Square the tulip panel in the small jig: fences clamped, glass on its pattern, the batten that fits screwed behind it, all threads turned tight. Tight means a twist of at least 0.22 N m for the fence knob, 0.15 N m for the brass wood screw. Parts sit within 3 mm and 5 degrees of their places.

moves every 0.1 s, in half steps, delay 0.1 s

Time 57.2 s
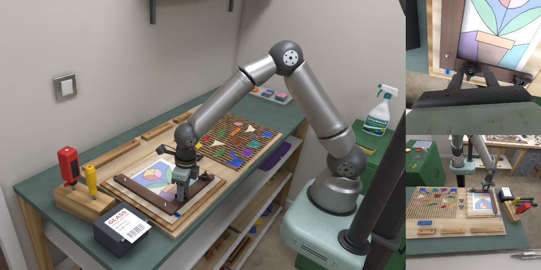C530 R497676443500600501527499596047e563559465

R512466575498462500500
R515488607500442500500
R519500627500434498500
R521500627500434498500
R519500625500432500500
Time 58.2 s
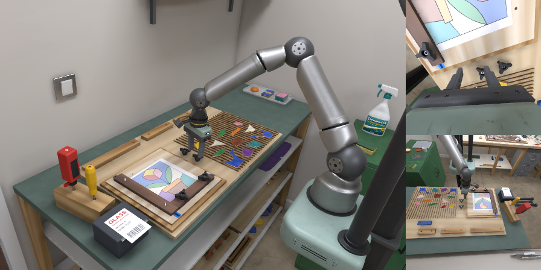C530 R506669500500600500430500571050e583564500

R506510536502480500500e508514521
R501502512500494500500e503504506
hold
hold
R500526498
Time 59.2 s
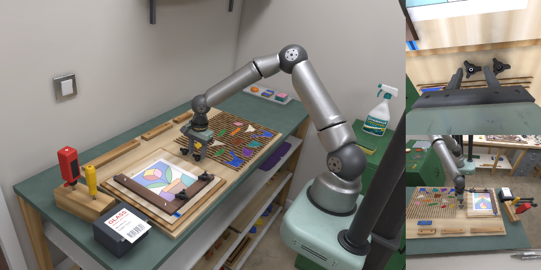C530 R507683509500600500418501557050e581572508

hold
R500500500500500500460
R500500500500500500460
R500500500500500500460
R500500500500500500490
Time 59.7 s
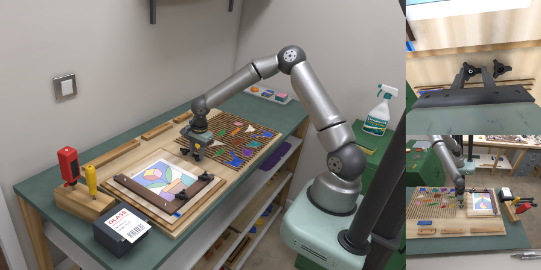C530 R507683509500600500418500557037e581572508

R500500500500500500490
R500500500500500500490
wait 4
R500468500
R499438494
R490430465500502500500
R477440432500504500500
R468464403500504500500e476480460
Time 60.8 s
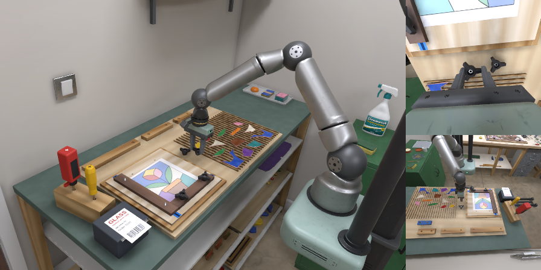C530 R506672506500600500418500558037e583567504

R465490389500504500500e462492460
R462502385500506500500e453500456
R462500381500506500500e451502455
R462500383500506500500e451504453
R462502383e449508451
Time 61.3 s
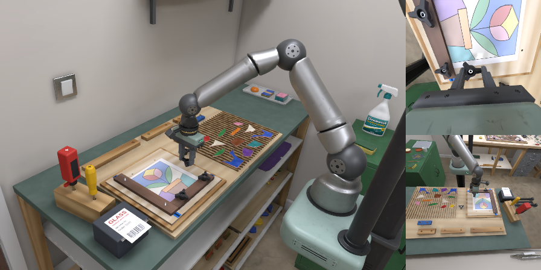C530 R496668476500600500421500562037e573564492

R462500383500504500500e451512449
R462500383500506500500
R463500387498506500500
R468504397498504500500
R479518430500502502500
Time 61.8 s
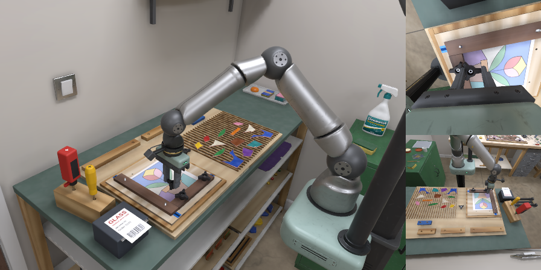C530 R486668444501600500425500566037e559568477

R488530463500502502500
R495522486
hold
hold
hold
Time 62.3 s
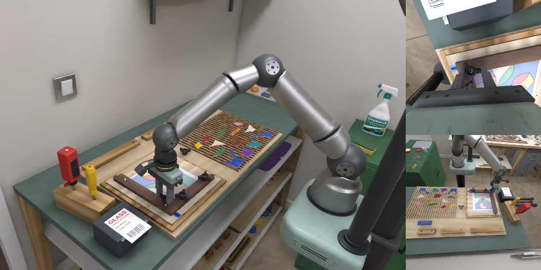C530 R482673433500600500426500567037e553572471

hold
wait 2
R500504500
R500506500
R500506500
R500506500
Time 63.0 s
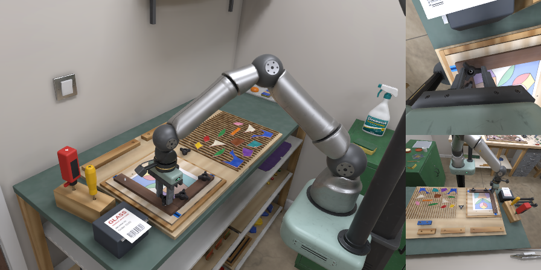C530 R482673433500600500426500567037e553572471

R500506500
hold
R500500500
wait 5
R500500500500500500511
hold
hold
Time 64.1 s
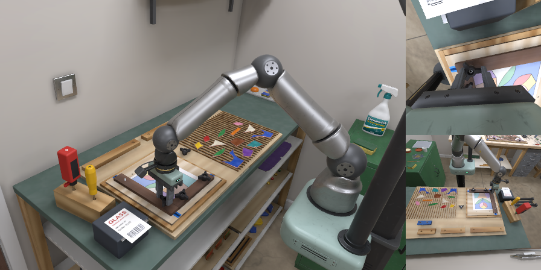C530 R483674433500600500426500567044e552572471

hold
R498500498500496500500
R482500480500470500500
R462500460500440500500
R450502467500424500500
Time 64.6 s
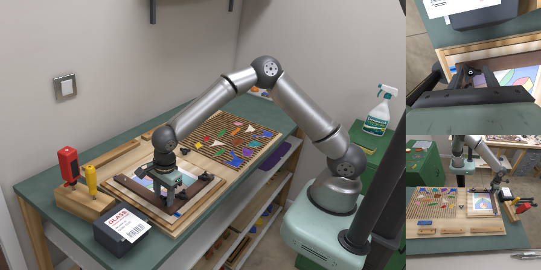C530 R481674431500600500419500559048e551574470

R451500489500420500500
R463500512500422500500
R480502526500422500500
R497502532500422502500e504516538
R509500533500424502500e510510543
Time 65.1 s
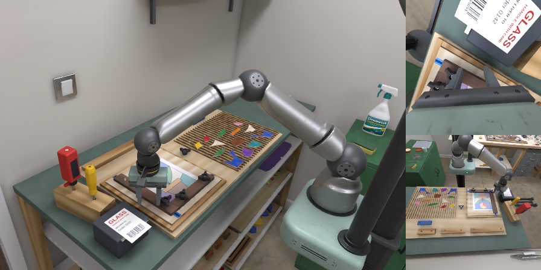C530 R471674429501600500401501488048e544585472

R533500529500452500500
R554500519500482500500
R559500490
R548500459
R522500440
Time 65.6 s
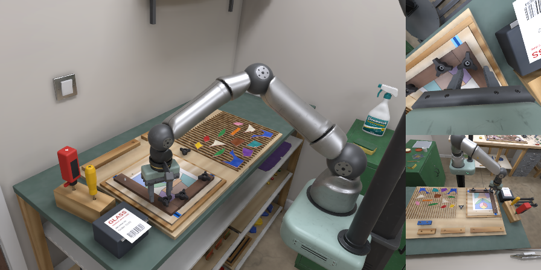C530 R480674434500600500412500453047e550581480

R496500438
R468502457
R446502479
R443500516
R456500547
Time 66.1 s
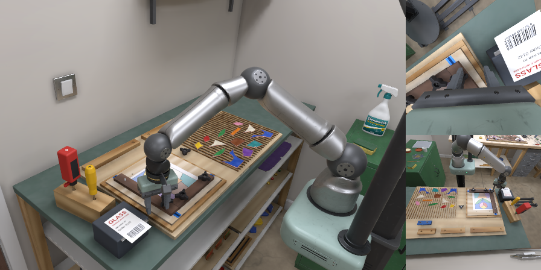C530 R477675422500600500412500453048e545584472

R484500564e507508533
R512502561e520492544
R540500538e530476537
R557500510
R556500476
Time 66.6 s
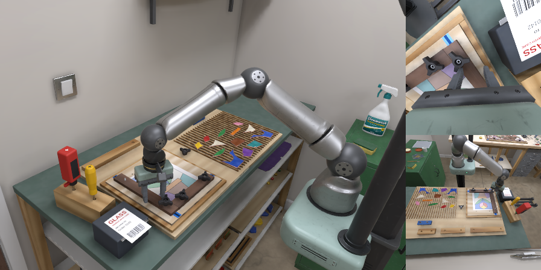C530 R475675435500600500412500453047e547584479

R539500450
R508500437
R478500442
R455502470
R441502498
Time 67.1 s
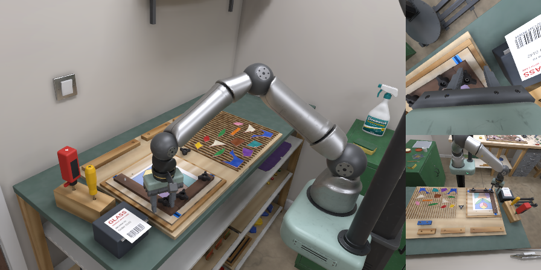C530 R481675424500600500412500453048e547581474

R447500531
R465500556
R498500562e514500539
R529500553e527482546
R551500523e531470533
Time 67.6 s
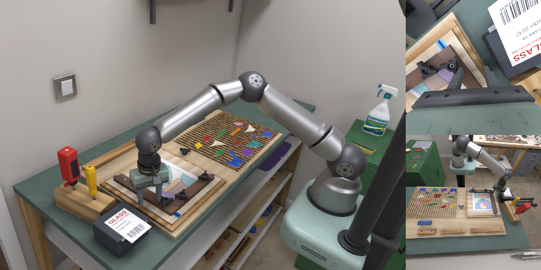C530 R472675432500600500412500453047e545587476

R558500492
R546500461
R530500441
R496502438
R463502451
